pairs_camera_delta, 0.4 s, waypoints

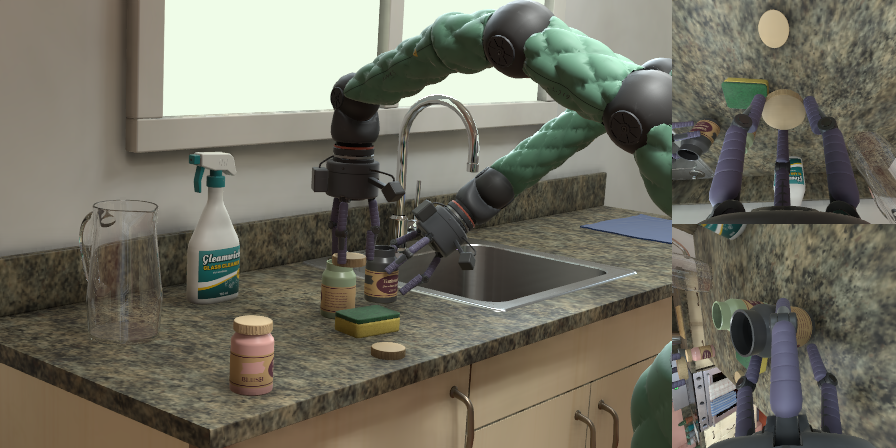R 101 89 2023, -77 63 -6, 10 22 97, 68. L 21 45 1762, -4 98 18, -36 15 -92, 51. Camera 511, 5 -98 -18

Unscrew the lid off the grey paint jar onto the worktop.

R: position x=-78 y=-10 z=+36 rotation rx=-0.2 ry=+12.2 rz=+2.6 grip=-9 | L: position x=-41 y=+85 z=-37 rotation rx=-2.7 ry=+53.5 rz=+9.8 grip=-9
